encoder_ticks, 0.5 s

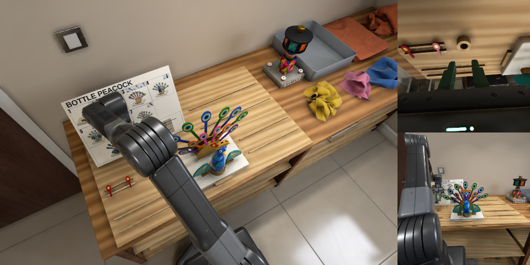R joints -17 53 58 8 97 16, 570 120 110, -50 0 -87, 0 -100 0, 28. Torso joints 377. Base. Camera 98 121 944, 46 -27 -85, -48 -88 2
1857,2655,2713,2143,3151,2228,28,377,0,0,2048

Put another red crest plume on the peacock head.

1858,2656,2713,2143,3151,2227,28,377,-10,115,2048
